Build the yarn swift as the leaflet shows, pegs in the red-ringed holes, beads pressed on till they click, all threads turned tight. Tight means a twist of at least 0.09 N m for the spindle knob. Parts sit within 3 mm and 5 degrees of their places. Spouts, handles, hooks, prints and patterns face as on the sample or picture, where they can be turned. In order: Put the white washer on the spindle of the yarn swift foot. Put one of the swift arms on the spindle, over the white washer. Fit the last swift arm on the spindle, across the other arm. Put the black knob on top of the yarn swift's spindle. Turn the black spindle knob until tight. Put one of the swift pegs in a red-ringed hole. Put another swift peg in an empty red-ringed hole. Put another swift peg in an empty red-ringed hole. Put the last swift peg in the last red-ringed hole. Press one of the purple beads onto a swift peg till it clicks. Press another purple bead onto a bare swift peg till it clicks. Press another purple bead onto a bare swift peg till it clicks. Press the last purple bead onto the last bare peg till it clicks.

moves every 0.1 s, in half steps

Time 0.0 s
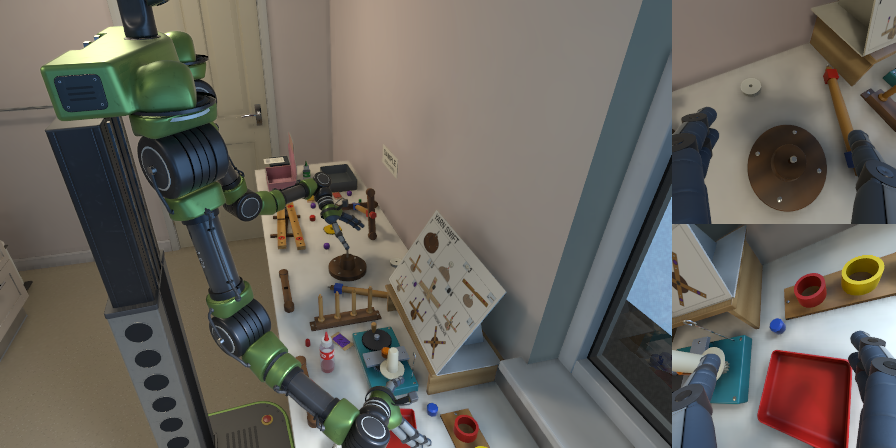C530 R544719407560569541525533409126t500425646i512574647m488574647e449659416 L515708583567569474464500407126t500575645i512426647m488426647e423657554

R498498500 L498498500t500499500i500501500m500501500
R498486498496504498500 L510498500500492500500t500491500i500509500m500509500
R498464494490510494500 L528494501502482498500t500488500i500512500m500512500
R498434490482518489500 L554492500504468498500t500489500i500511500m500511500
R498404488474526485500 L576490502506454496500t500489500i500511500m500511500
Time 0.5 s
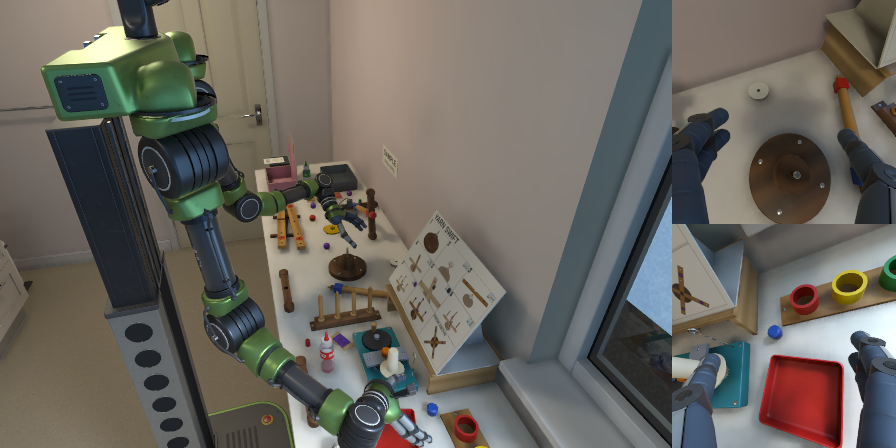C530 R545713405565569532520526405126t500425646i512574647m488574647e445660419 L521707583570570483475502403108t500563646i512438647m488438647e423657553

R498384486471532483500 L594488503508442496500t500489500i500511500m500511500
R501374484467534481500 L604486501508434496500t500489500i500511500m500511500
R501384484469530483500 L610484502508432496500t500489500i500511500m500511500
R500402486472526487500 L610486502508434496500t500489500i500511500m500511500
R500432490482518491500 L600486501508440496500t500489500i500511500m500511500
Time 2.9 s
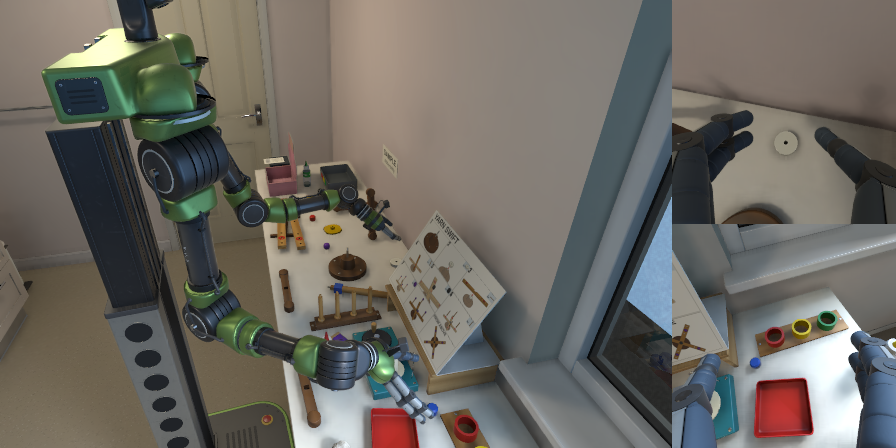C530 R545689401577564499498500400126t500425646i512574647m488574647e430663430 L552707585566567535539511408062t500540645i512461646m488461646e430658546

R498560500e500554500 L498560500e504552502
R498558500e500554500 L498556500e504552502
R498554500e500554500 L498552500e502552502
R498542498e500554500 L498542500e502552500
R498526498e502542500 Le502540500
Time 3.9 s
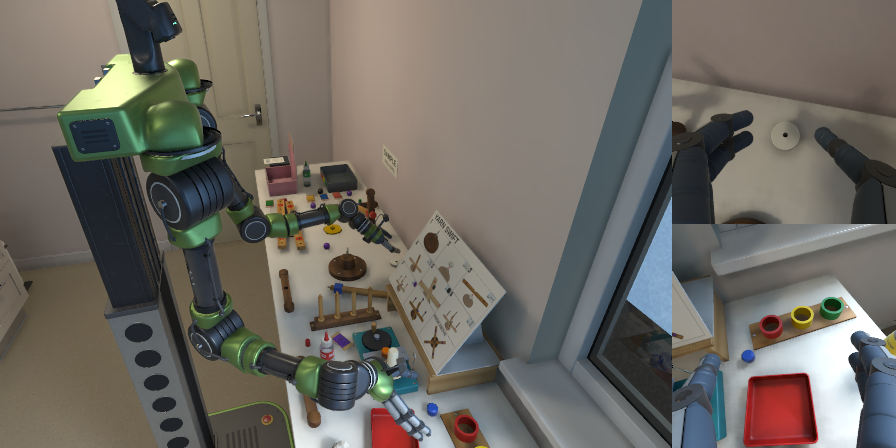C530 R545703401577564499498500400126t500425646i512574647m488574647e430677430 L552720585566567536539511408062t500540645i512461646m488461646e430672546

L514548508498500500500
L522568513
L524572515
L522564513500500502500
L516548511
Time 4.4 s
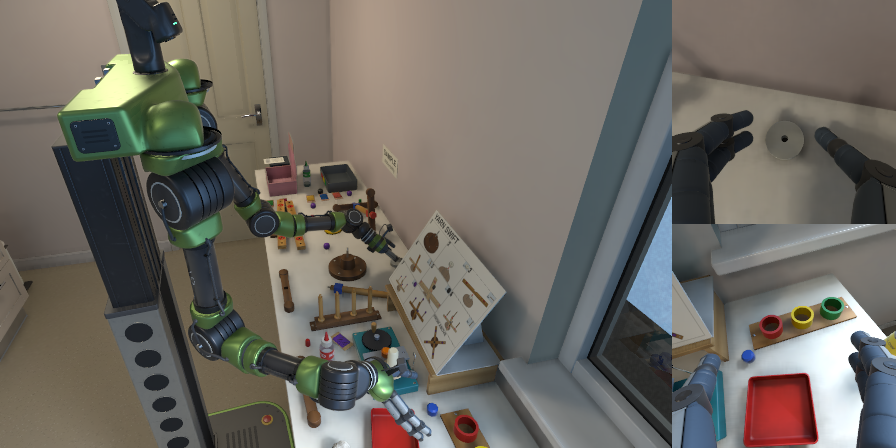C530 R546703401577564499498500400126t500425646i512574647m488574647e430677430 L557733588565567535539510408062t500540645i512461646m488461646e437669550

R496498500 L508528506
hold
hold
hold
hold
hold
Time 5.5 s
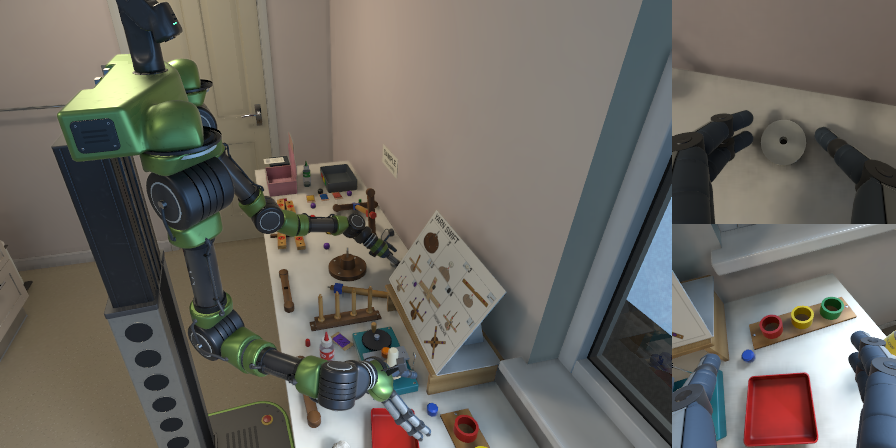C530 R545703401577564499498500400126t500425646i512574647m488574647e430677430 L558738588565567535539510408062t500540645i512461646m488461646e442667552

L498512500
L498514500
L498512500
L498508500
hold
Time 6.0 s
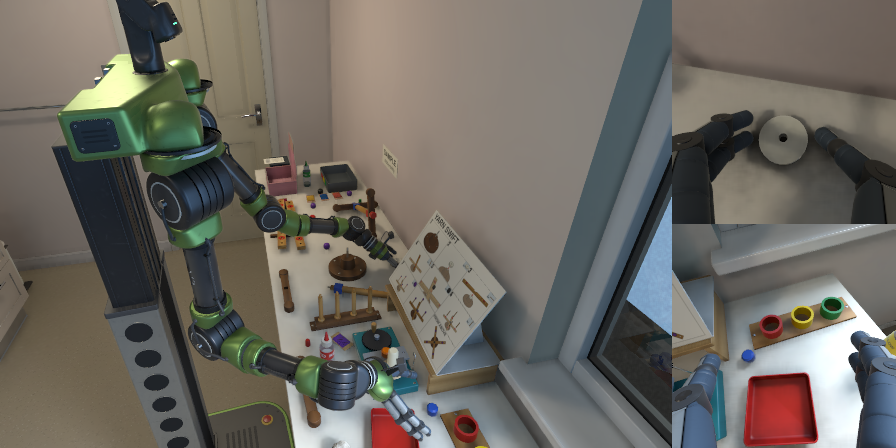C530 R545703401577564499498500400126t500425646i512574647m488574647e430677430 L558741588565567535539510408062t500540645i512461646m488461646e443666552

hold
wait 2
L496502500
L496508498
L496508498502500500500
L498498500500500500500
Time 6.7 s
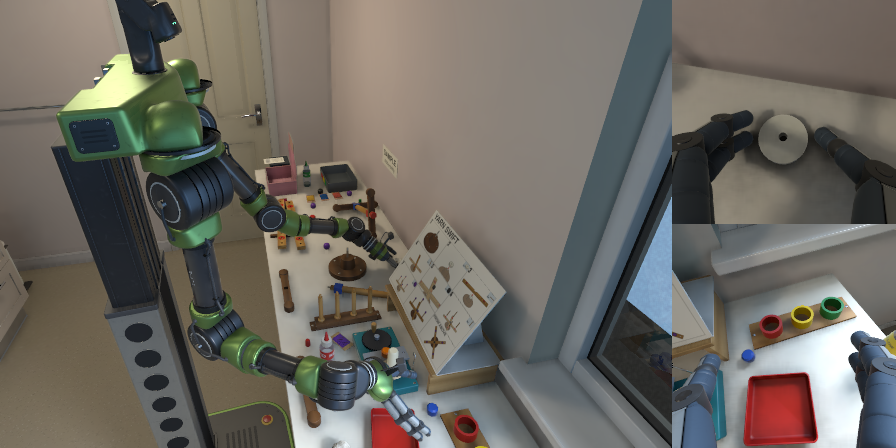C530 R545703401577564499498500400126t500425646i512574647m488574647e430677430 L558741588566566535539510408061t500540645i512461646m488461646e443666552

hold
hold
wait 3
L498500500
L498502500
hold
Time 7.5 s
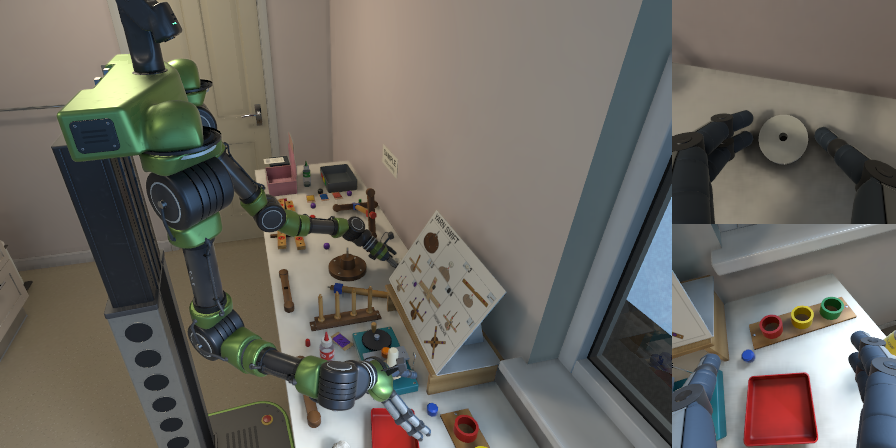C530 R545703401577564499498500400126t500425646i512574647m488574647e430677430 L558741588566567535539510408062t500540645i512461646m488461646e443666552

Lt500501501
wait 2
L498500500t500495500i500505500m500505500
L498498500
L498488500i500505500
L498476500t500495500i500505500m500505500
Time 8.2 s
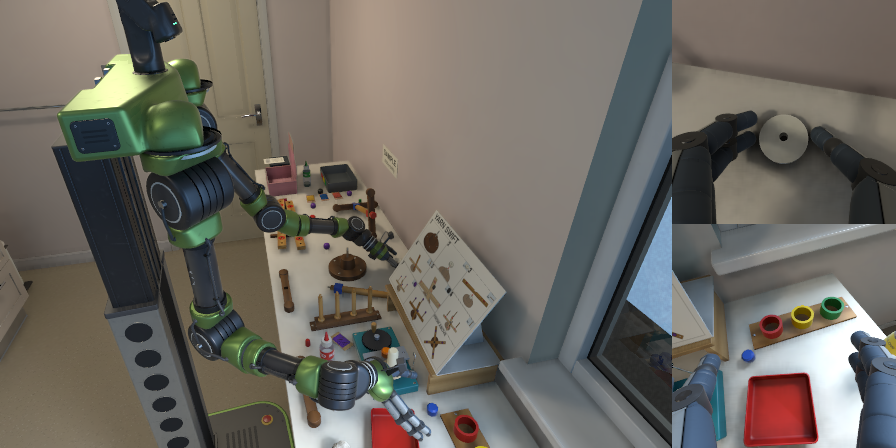C530 R545703401577564499498500400126t500425646i512574647m488574647e430677430 L558740588565567535539510408053t500536646i512466647m488465646e443666552

L496458500t500495500i500505500m500505500
L490446498t500495500i500505500m500505500
L478430495500502500500t500494500i500505500m500505500
L466416493500504500500t500494500i500505500m500505500
L448400492500506500500t500494500i500505500m500505500
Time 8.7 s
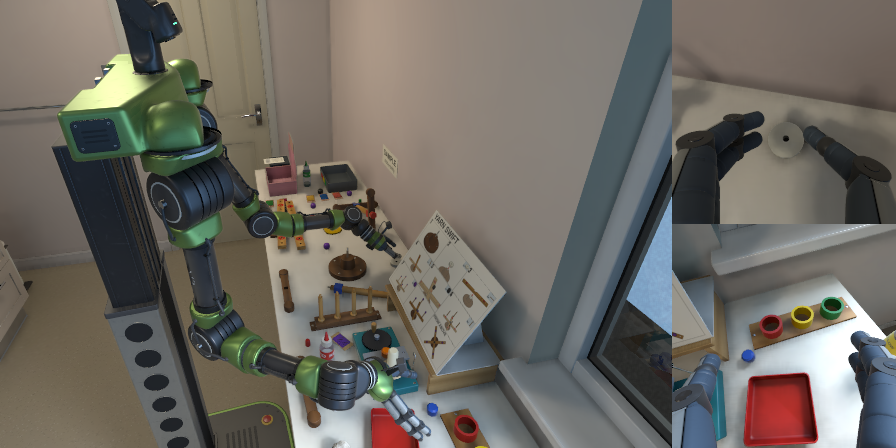C530 R545703401577564499498500400126t500425646i512574647m488574647e430677430 L555727587566567534537510408038t500527646i512473647m488472647e436670549

L432386490502506500500t500494500i500505500m500505500
L412388487502508500500t500494500i500505500m500505500
L395398483500510500500t500494500i500505500m500505500
L375428480500512500500t500494500i500505500m500505500
L361458479500514500500t500494500i500505500m500505500
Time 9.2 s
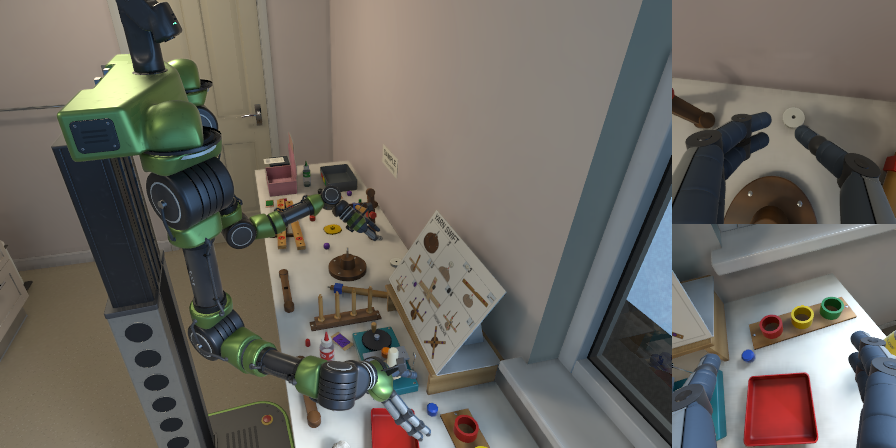C530 R545703401577564499498500400126t500425646i512574647m488574647e430677430 L535707584568567530531510406022t500519646i512480647m488479647e419675543

L355488477500514500500t500494500i500505500m500505500
L363510478500514500500t500494500i500505500m500505500
L389528482500512500500t500494500i500505500m500505500
L418538487t500494500i500505500m500505500
L452532492t500494500i500505500m500505500
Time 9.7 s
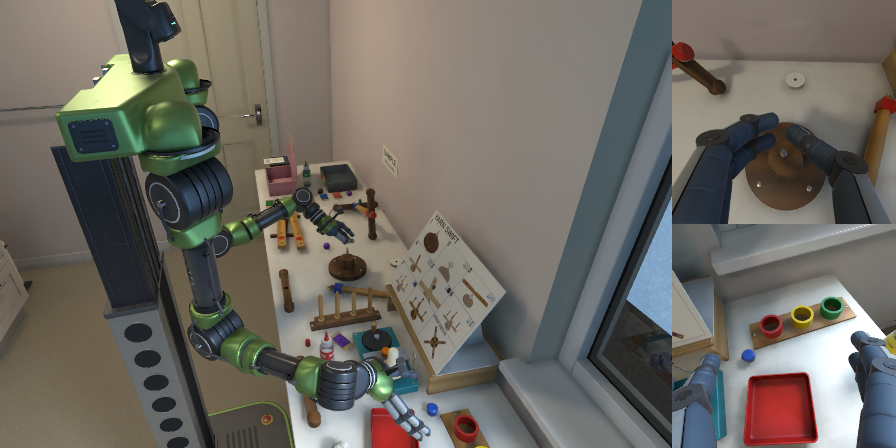C530 R545703401577564499498500400126t500425646i512574647m488574647e430677430 L511710580570567524523511403007t500510646i512487647m488486647e400677532

L476518495500502500500t500494500i500505500m500505500
Li500505500m500505500
Li500505500m500505500
Li500505500m500505500
Li500504500m500505500
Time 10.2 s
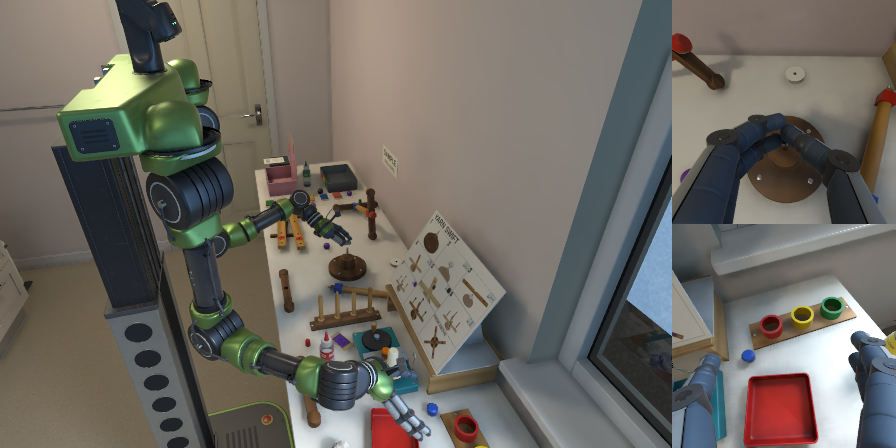C530 R545703401577564499498500400126t500425646i512574647m488574647e430677430 L509712580570567524523511403000t500505646i512493647m488492647e398677531

L510504500500498500500t500510500i500493500m500494500
L532512503500494500500t500519500i500483500m500484500
L562522506500488500500t500526500i500476500m500476500
L592532509500482500500t500528499i500473500m500473500
L614542512500478500500i500479500m500479500
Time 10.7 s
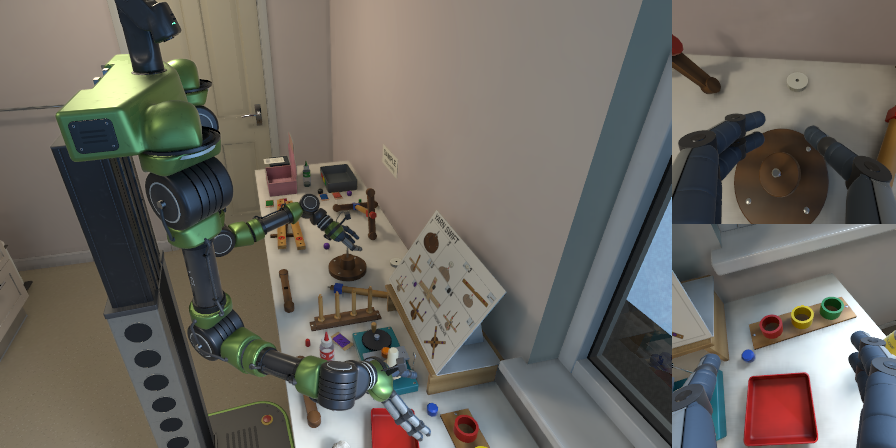C530 R545703401577564499498500400126t500425646i512574647m488574647e430677430 L520716581568567529530511405047t500534646i512469647m488469647e403677534

L630548512500474498500
L634548512500474498500
L632546510500474498500
L618540510500478500500
L598534507500482500500
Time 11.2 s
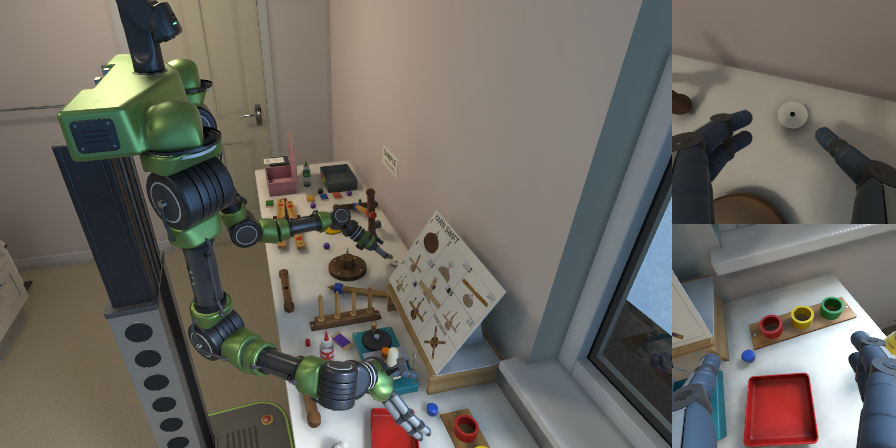C530 R545703401577564499498500400126t500425646i512574647m488574647e430677430 L547726584562567540546510412063t500541645i512460647m488460647e423674543

L568524504500486500500
L536512503
hold
L502498500
hold
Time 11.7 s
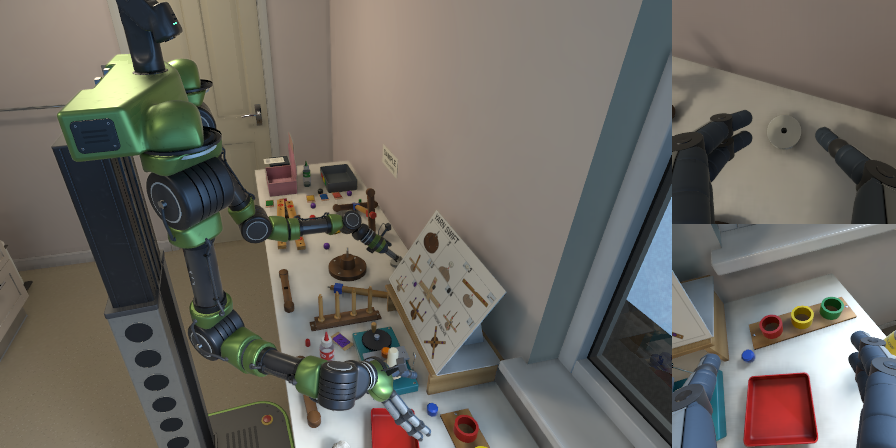C530 R545703401577564499498500400126t500425646i512574647m488574647e430677430 L554729585560567543550511414063t500541645i512460647m488460647e432672545

hold
L506518506
L512536512
L517550517
L519552517
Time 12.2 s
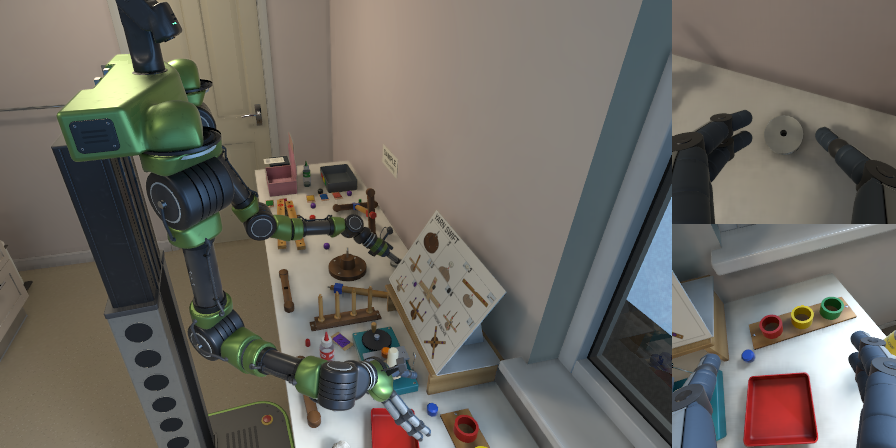C530 R545703401577564499498500400126t500425646i512574647m488574647e430677430 L556735586560567543550511414063t500541645i512460647m488460647e436670547

L516546515
L512534512
L506520506
hold
hold
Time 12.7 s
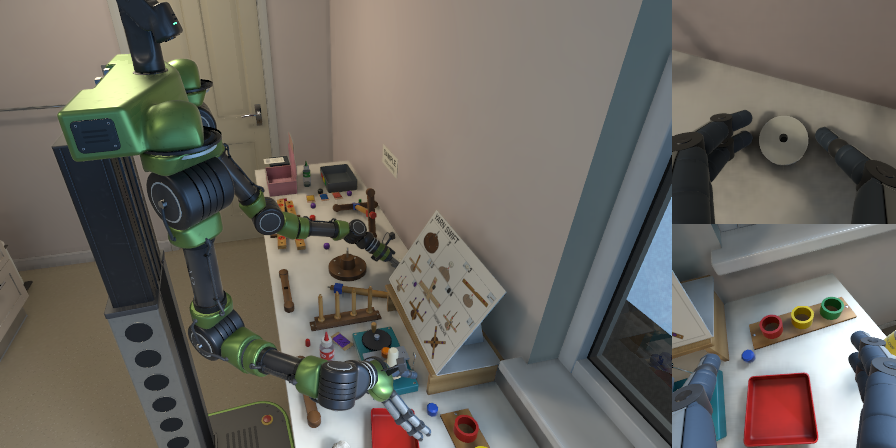C530 R545703401577564499498500400126t500425646i512574647m488574647e430677430 L558741588560567543550511414063t500541645i512460647m488460647e442667550

L498498500
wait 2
Lt500495501i500505500m500505500
hold
Lt500495500i500505500m500505500
Lt500495500i500505500m500505500
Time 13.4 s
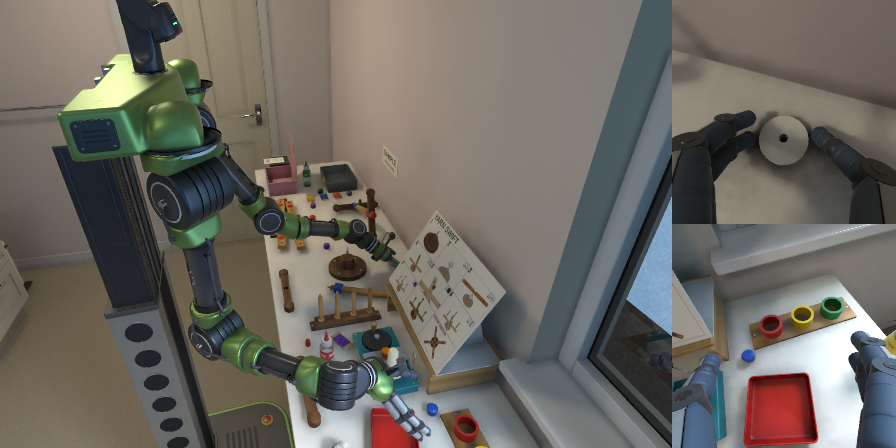C530 R545703401577564499498500400126t500425646i512574647m488574647e430677430 L559741588560567543550511414055t500536646i512464647m488464647e442667550

Lt500495500i500505500m500505500
Lt500495500i500505500m500505500
Lt500495500i500506500m500505500
Lt500494500i500506500m500506500
Lt500500499i500506500m500501500
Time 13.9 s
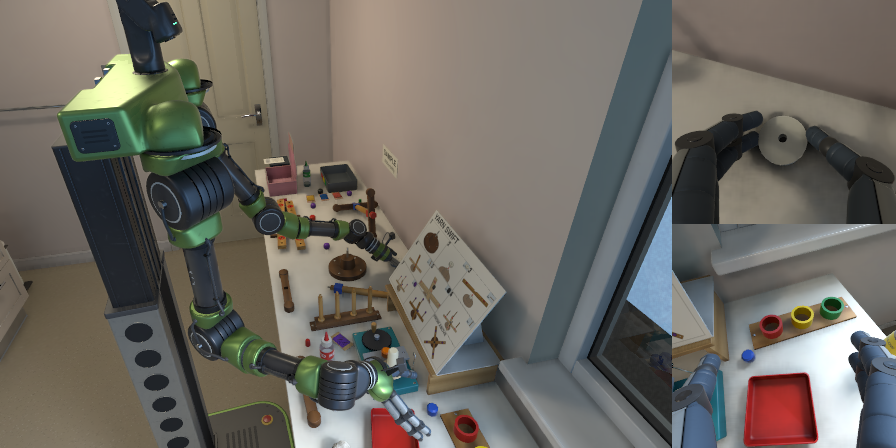C530 R545703401577564499498500400126t500425646i512574647m488574647e430677430 L559741588560567543550511414043t500530646i512472647m488469647e442667550

Lt500501500i500506500
Li500506499
Li500506500
Li500506500
Li500505500
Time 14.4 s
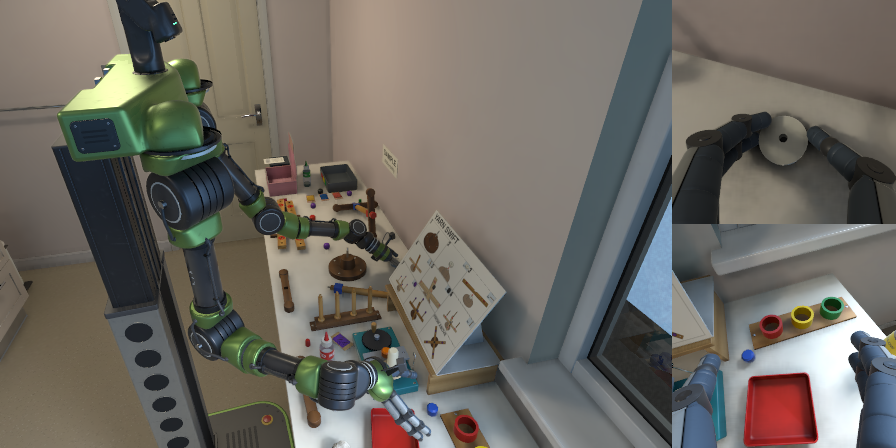C530 R545703401577564499498500400126t500425646i512574647m488574647e430677430 L559741588560567543550511414041t500532646i512480647m488469647e442667550

Li500506500
Li500506500
Li500505500
Li500506500
Li500506500
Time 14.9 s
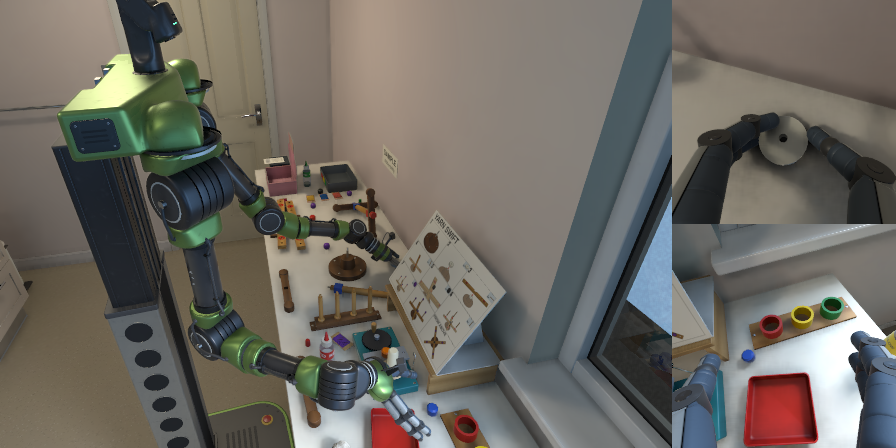C530 R545703401577564499498500400126t500425646i512574647m488574647e430677430 L559741588560567543550511414037t500532646i512488647m488469647e442667550

Li500506500
Li500506500
Lt500497499i500502499m500503499
Lt500493498i500503498m500506499
Lt500492498i500503498m500507499
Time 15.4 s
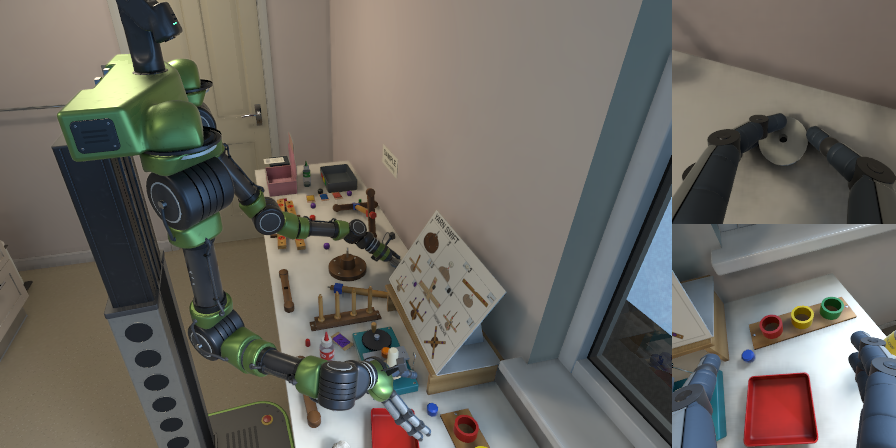C530 R545703401577564499498500400126t500425646i512574647m488574647e430677430 L559741588560567543550511414032t500531645i512494646m488469647e442667550

L498492500
L498482500i500502499m500508498
L496468500t500494499i500502499m500509498
L494454500
L486438498500502498500
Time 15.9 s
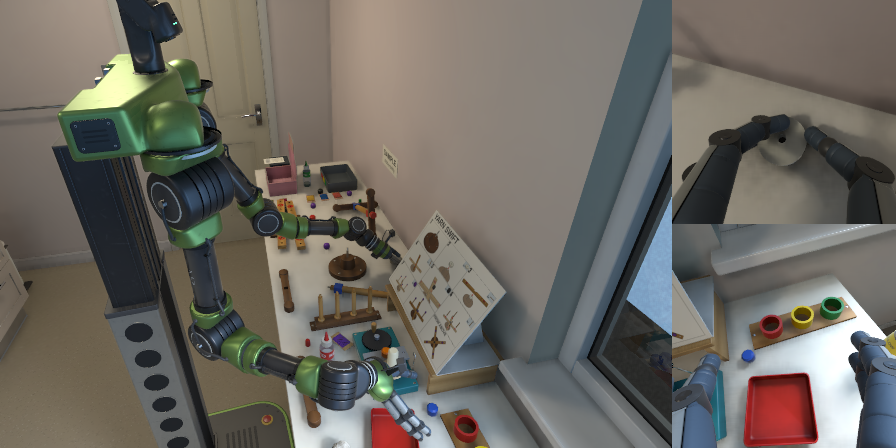C530 R545703401577564499498500400126t500425646i512574647m488574647e430677430 L558737588560567543550511414029t500529645i512497644m488469647e440668549

L474424497500504498500
L456410495500508498500
L438392492500510500500
L418386487500514500500t500493499m500510498
L400390487500516500500t500491498i500502499m500511497
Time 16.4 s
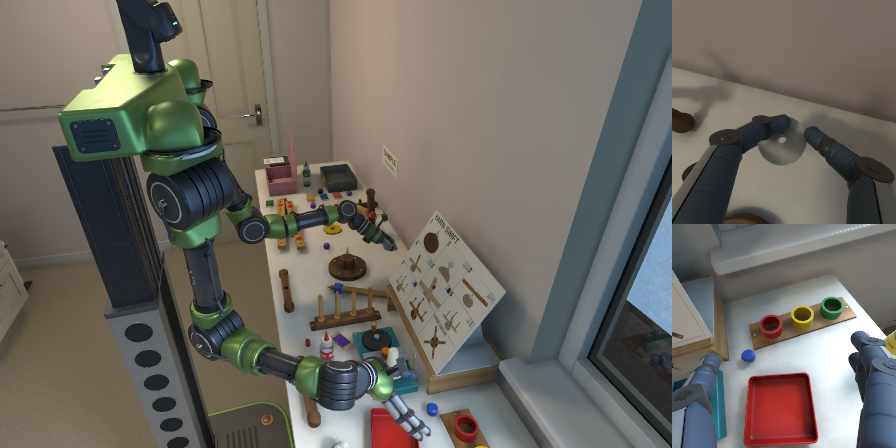C530 R545703401577564499498500400126t500425646i512574647m488574647e430677430 L549718587563567540545510411029t500529645i512498644m488469647e427673545

L383412482500520500500t500490498i500503499m500512498
L367442480500522500500t500489497i500504498m500514497
L357476477500524500500t500488497i500504498m500515497
L357500477500524500500t500487496m500516496
L375520480500522500500t500487497i500503499m500517496
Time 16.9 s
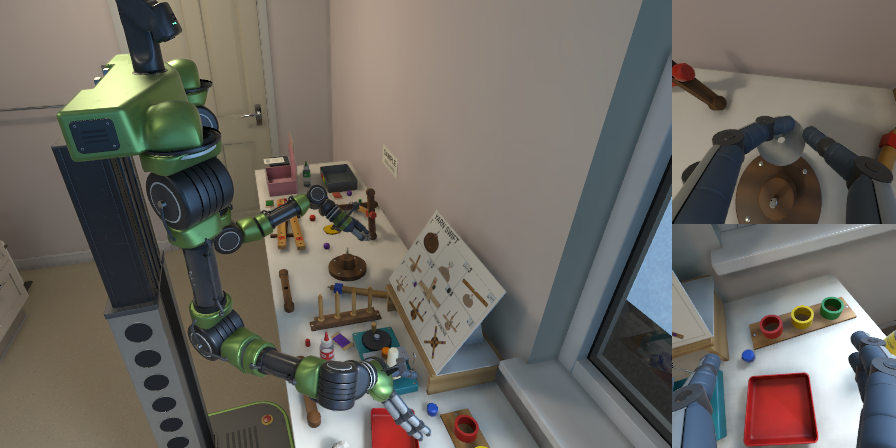C530 R545703401577564499498500400126t500425646i512574647m488574647e430677430 L523706583568567530531510405025t500527645i512502642m488468647e407677537

L403534483500518500500
L436536488500512500500
Lt500491498i500499501m500517496
L486512498t500496499i500495502m500513497
Lt500497500i500494503m500512498
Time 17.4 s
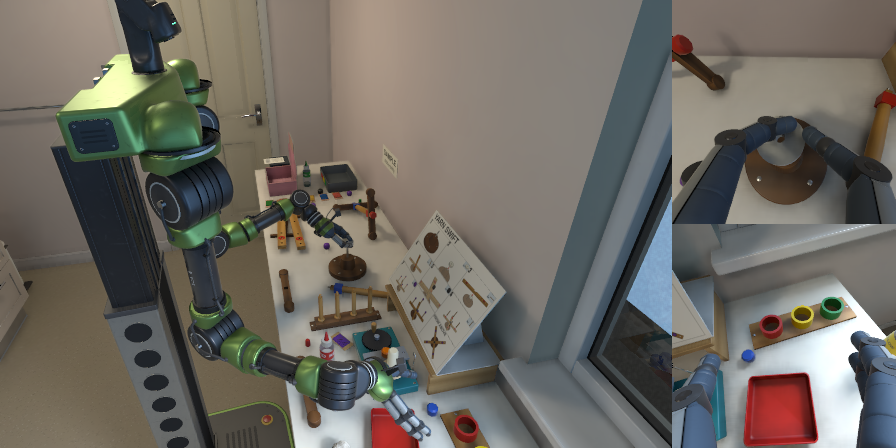C530 R545703401577564499498500400126t500425646i512574647m488574647e430677430 L510712580571567524523510403025t500527645i512503643m488468647e398677531

Lm500511498
Lt500495499
L498500500m500509498
L500504500
L502508498502500502500
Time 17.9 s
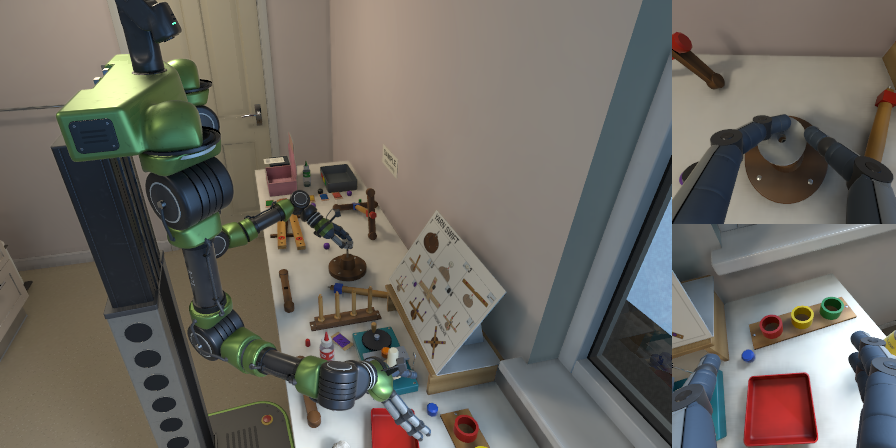C530 R545703401577564499498500400126t500425646i512574647m488574647e430677430 L509713580570567524523510403028t500529645i512498645m488469647e398677531

L502510498
L502512498
L500512498
L498512500
L498514500
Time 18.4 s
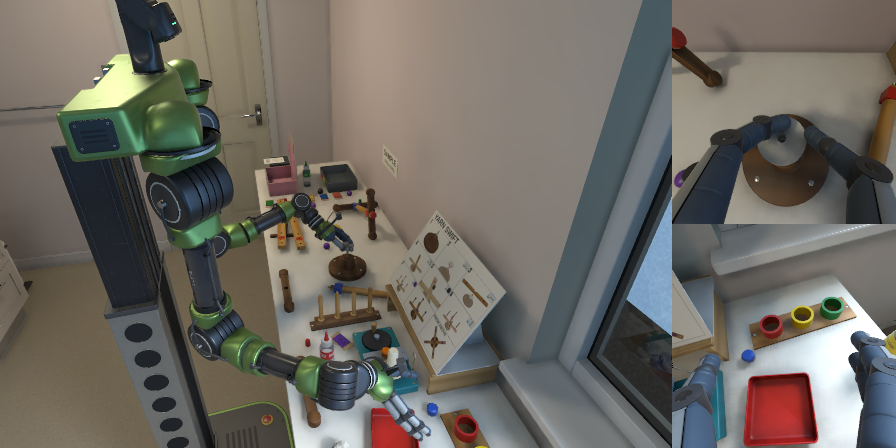C530 R545703401577564499498500400126t500425646i512574647m488574647e430677430 L510715580570567524523511403028t500529645i512498645m488469647e398677531

L498514500
hold
hold
hold
L498510500502500500500
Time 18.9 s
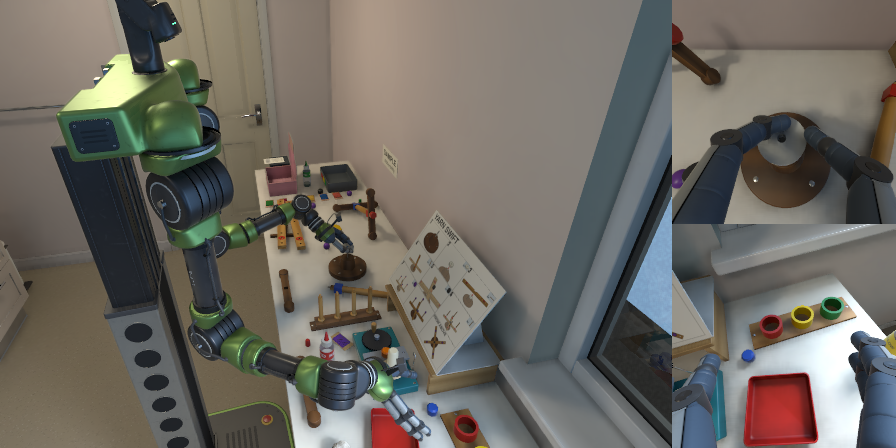C530 R545703401577564499498500400126t500425646i512574647m488574647e430677430 L510717580570567524523511403028t500529645i512498645m488469647e398677531

L498522500
L498532500
L498536500
L498536500
L498534500
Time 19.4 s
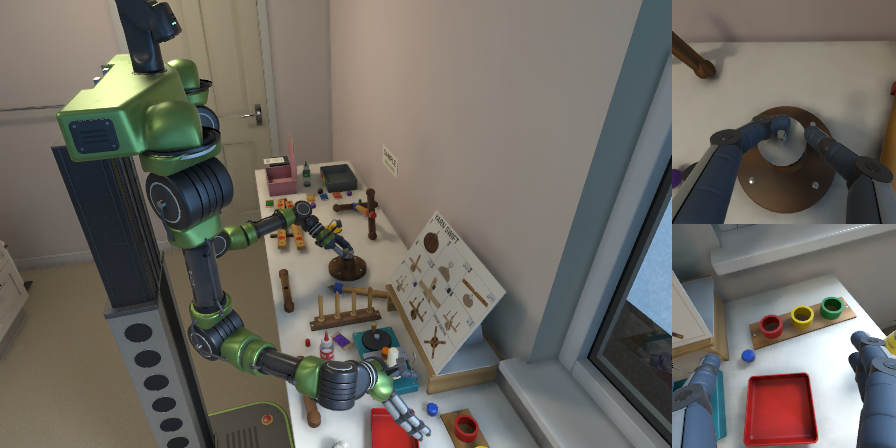C530 R545703401577564499498500400126t500425646i512574647m488574647e430677430 L510724580570567525523512403029t500529645i512497645m488469647e399677531

L496524500t500493499i500502499m500511498
Lt500491498i500503498m500512497
Lt500490498i500504498
Lm500513497
Lt500488497i500504498m500514497
Lt500487497i500505498m500515497
Lt500493499i500503499m500508499
L498500502t500501500i500499500m500501500
Lt500502500i500498500m500499500
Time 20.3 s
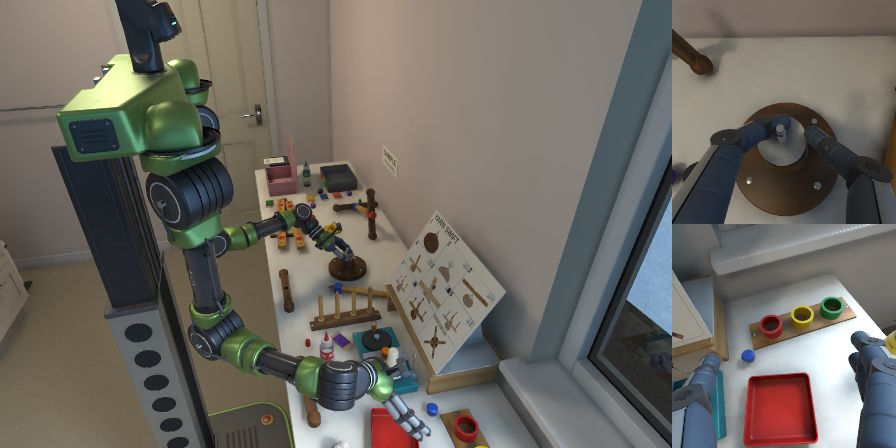C530 R545703401577564499498500400126t500425646i512574647m488574647e430677430 L510726580570567525523512403029t500530646i512498645m488469647e399677531

Lt500503500i500497500m500497500
Lt500503500i500496500m500496500
Lt500508500i500486501m500492500
Lt500514500i500469502m500487500
L498496500t500510500i500468502m500491500
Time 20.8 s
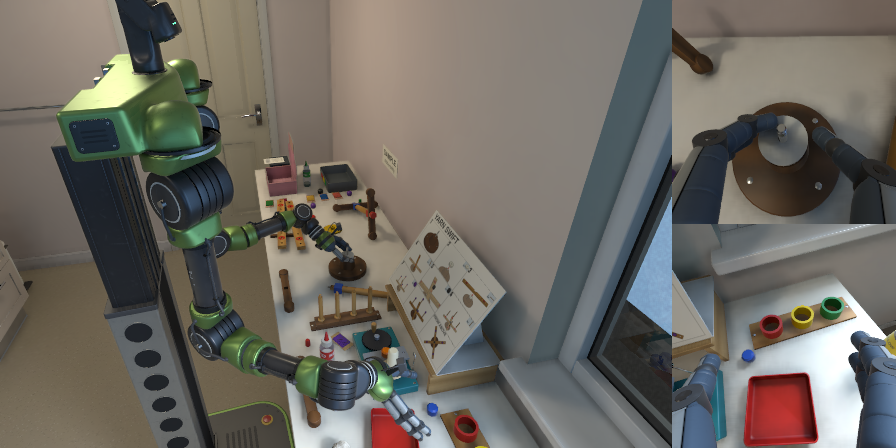C530 R545703401577564499498500400126t500425646i512574647m488574647e430677430 L510726580570567525523512403055t500540646i512479646m488459647e399677531

Lt500503500m500497500
Li500488500m500503500
L496498500
L492490498
L484480495
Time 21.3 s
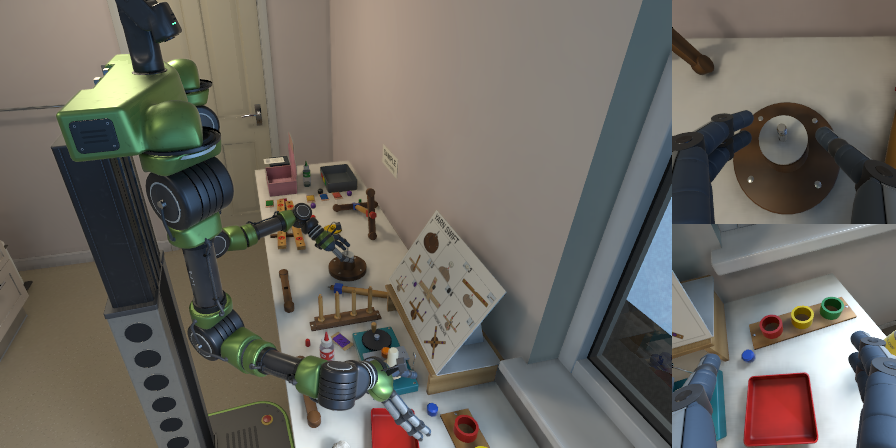C530 R545703401577564499498500400126t500425646i512574647m488574647e430677430 L509725580570567525523512403063t500541646i512461647m488460647e399677531

L474466493i500499500
L464456495500498500500
L452462514498488500500
L441476538494474502500
L426488566490458506500
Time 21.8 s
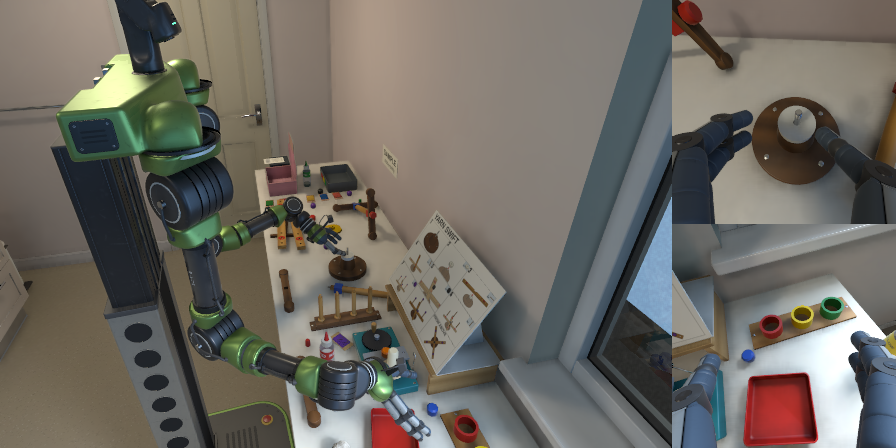C530 R545703401577564499498500400126t500425646i512574647m488574647e430677430 L501719583567568529531510405064t500541646i512461647m488460647e394677526

L413494585486446508500
L405498597486440510500
L401498601486438510500
L401498603486436510500
L399498603484436509500
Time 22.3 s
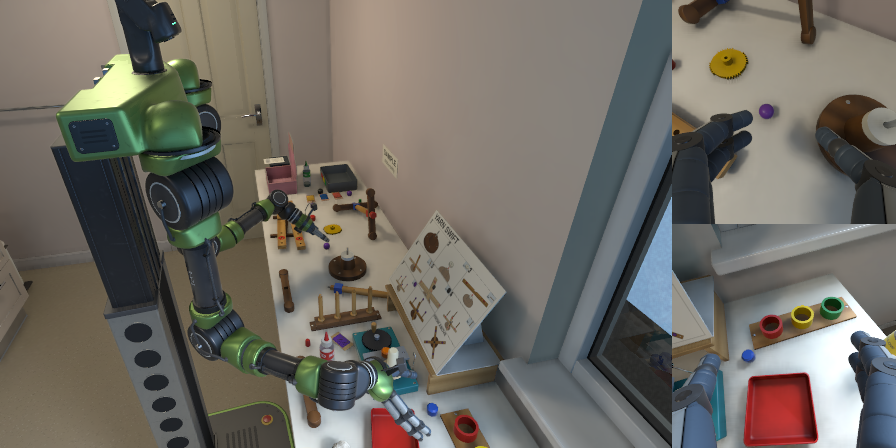C530 R545703401577564499498500400126t500425646i512574647m488574647e430677430 L481718604546576546567504426064t500541646i512461647m488460647e393676521

L399498605484434509500
L400498607486434510500
L400500607486434510500
L400506607486436508500
L398512607484436505500
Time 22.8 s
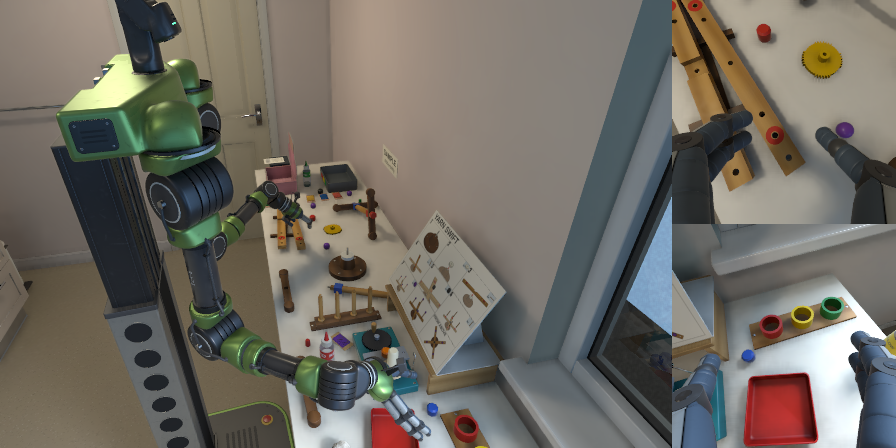C530 R545703401577564499498500400126t500425646i512574647m488574647e430677430 L459719626518584551593502464064t500541646i512461647m488460647e398677524

L398522607484436501500
L401530605484436499500
L407534599484440499500
L419532585486448500500
L436524566490460500500
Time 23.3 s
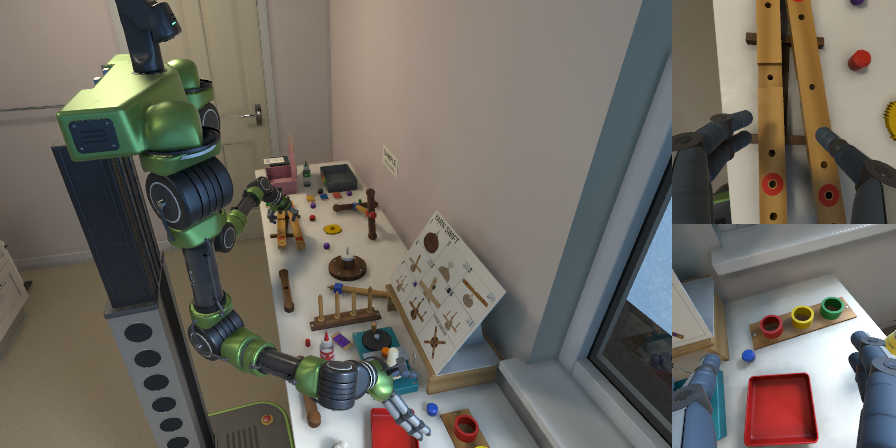C530 R545703401577564499498500400126t500425646i512574647m488574647e430677430 L440726646498590544600500505064t500541646i512461647m488460647e402677536

L459514541494474500500
hold
hold
hold
hold
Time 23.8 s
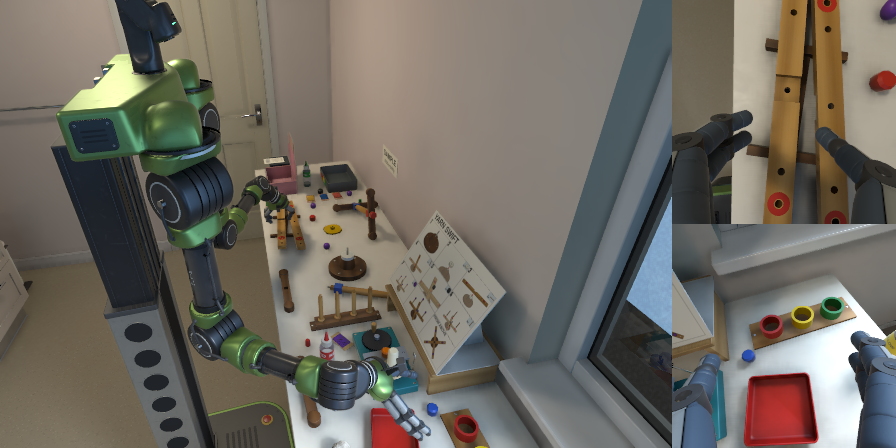C530 R545703401577564499498500400126t500425646i512574647m488574647e430677430 L436727650494591542599500513064t500541646i512461647m488460647e403677540

hold
L500518502t500495500i500505500m500505500
L500536506
L500550512t500495500i500505500m500505500
L497552516t500495500i500505500m500505500
L497546516t500495500i500505500m500506500
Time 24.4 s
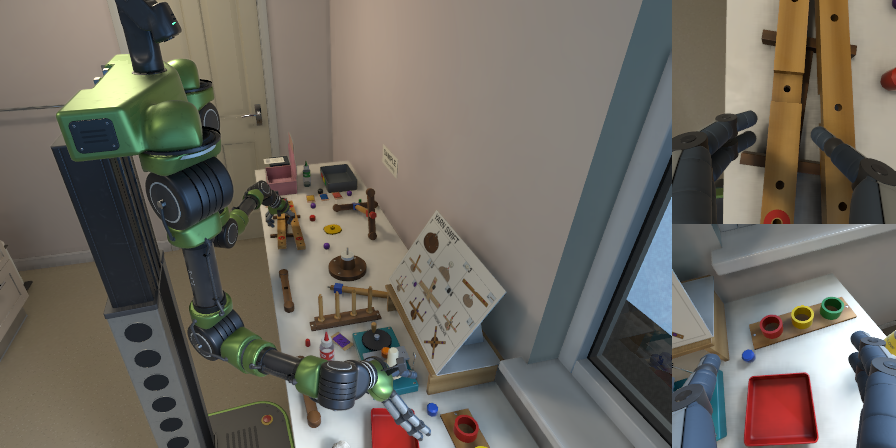C530 R545703401577564499498500400126t500425646i512574647m488574647e430677430 L437734652494591542599500513053t500536646i512466647m488465647e404677542

L498534514t500492498i500506499m500507499
L498520508t500498500i500502500m500503500
Lm500501500
hold
hold
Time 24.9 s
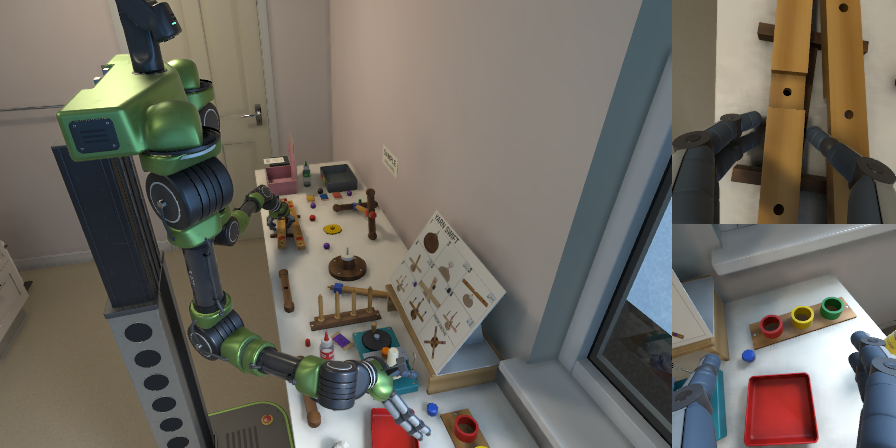C530 R545703401577564499498500400126t500425646i512574647m488574647e430677430 L436739653494591542599500513045t500531646i512469647m488470647e404677544

R480486503 Lt500496500i500504500m500505500
R460472509 Lt500495500i500505500
R436454514 Lt500495500i500505500m500506500
R419444517 Lt500495500i500505500m500506500
R421444517 Lt500495500i500505500m500506500
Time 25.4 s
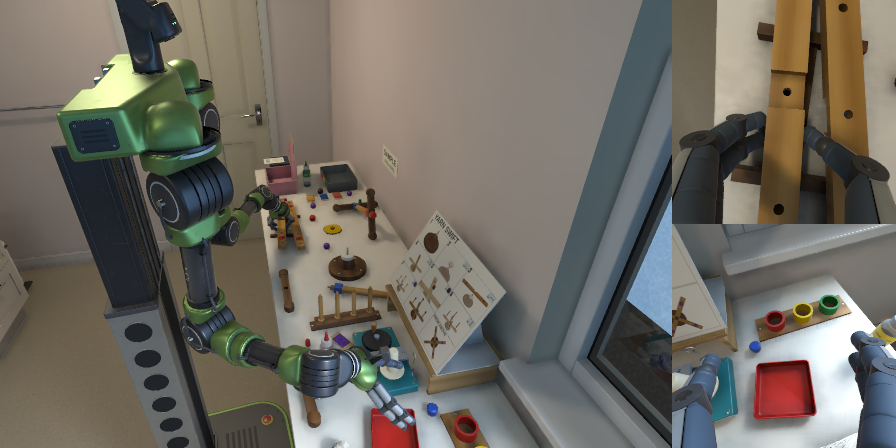C530 R535695404577564499498500400126t500425646i512574647m488574647e424677434 L436739653494591542599500513034t500526646i512475647m488476647e404677544

R433452516 Lt500499500i500505500m500501500
R458470509 Lt500495498i500503499m500504498
R478484503 Lt500486495i500509497m500511496
Lt500477491i500515495m500517494
Lt500476491i500518494m500519494
